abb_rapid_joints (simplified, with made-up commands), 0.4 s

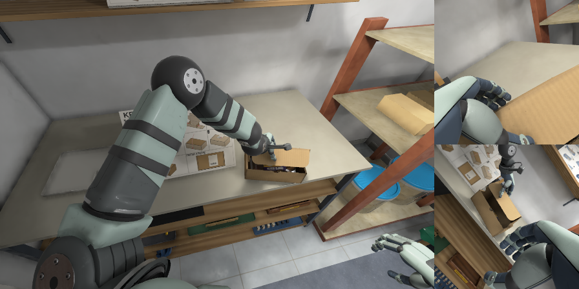R joints 169 55 -14 136 -4 -5 -85, 402 -219 201, 17 19 -97, 64 72 26, 37, tips 13 14 104, 18 64 105, 4 64 105, -10 64 102. L joints 123 11 25 99 19 24 28, 625 117 149, 28 -41 -87, -89 -46 -7, 57, tips 12 -3 104, 17 -72 105, 4 -73 105, -11 -76 102. Torso joints 748. Base. Head 33 47. Camera 121 42 681, 57 37 -73, 54 -84 0
T_ROB_R: MoveAbsJ [168.9,54.9,-13.5,135.8,-4.2,-4.7,-84.8], v10, fine, tool0;
T_ROB_R: g_MoveTo 36.9;
T_ROB_R: Set_thumb [12.9,14.2,104.1];
T_ROB_R: Set_index [17.8,63.7,104.9];
T_ROB_R: Set_middle [3.7,63.7,105.1];
T_ROB_R: Set_ring [-10.4,64.4,102.1];
T_ROB_L: MoveAbsJ [122.9,11.4,25.1,98.6,19.4,23.5,28.2], v10, fine, tool0;
T_ROB_L: g_MoveTo 56.9;
T_ROB_L: Set_thumb [12.3,-3.0,104.3];
T_ROB_L: Set_index [17.4,-72.0,105.1];
T_ROB_L: Set_middle [3.5,-73.1,105.4];
T_ROB_L: Set_ring [-10.9,-75.8,102.2];
Set_torso [748.1];
Set_base [0.0,0.0,0.0];
Set_head [33.0,46.9];

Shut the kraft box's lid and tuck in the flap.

T_ROB_R: g_MoveTo 37.3;
T_ROB_R: Set_thumb [13.0,14.3,104.1];
T_ROB_R: Set_index [17.8,63.8,105.0];
T_ROB_L: MoveAbsJ [121.7,9.9,24.4,100.5,20.2,31.0,28.9], v20, fine, tool0;
T_ROB_L: g_MoveTo 51.7;
T_ROB_L: Set_thumb [12.3,-4.0,104.4];
T_ROB_L: Set_index [17.3,-61.9,105.1];
T_ROB_L: Set_middle [3.6,-72.1,105.4];
T_ROB_L: Set_ring [-10.1,-75.8,102.2];
Set_base [0.0,0.1,0.0];
